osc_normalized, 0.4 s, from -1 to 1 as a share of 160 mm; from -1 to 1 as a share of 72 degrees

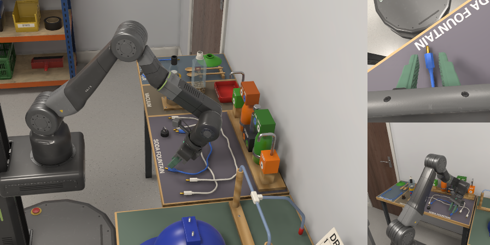R 488 -163 48, -46 27 -85, 50 86 0, 29. Base. Camera 270 -1474 1209, 15 79 -60, 99 -16 3

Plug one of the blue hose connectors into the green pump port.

[0.002, 0.000, -0.159, 0.013, 0.018, 0.000, 1.00, 0.000, 0.000, 0.000]
